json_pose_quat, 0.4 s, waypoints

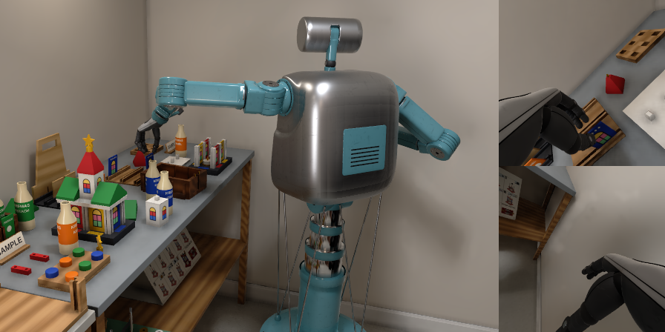R 249 -350 0, -9 0 -100, 100 0 -9, 96, tips 15 -12 123, 21 106 124, 4 106 125. L 518 489 111, -3 -3 -100, -73 -69 4, 22, tips 15 -28 124, 21 -65 126, 4 -65 126. Base. Camera -1279 1075 664, 82 -48 -31, -49 -87 4
{"right": {"position": [0.249, -0.350, 0.000], "rotation": [0.033, -0.706, -0.706, 0.032], "gripper": 0.096, "thumb": [0.015, -0.012, 0.123], "index": [0.021, 0.106, 0.124], "middle": [0.004, 0.106, 0.125]}, "left": {"position": [0.518, 0.489, 0.111], "rotation": [0.019, 0.918, -0.396, -0.008], "gripper": 0.022, "thumb": [0.015, -0.028, 0.124], "index": [0.021, -0.065, 0.126], "middle": [0.004, -0.065, 0.126]}, "base": [0.000, 0.000, 0.000]}

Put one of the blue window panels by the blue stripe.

{"left": {"position": [0.518, 0.490, 0.081], "rotation": [0.018, 0.916, -0.400, -0.004]}}
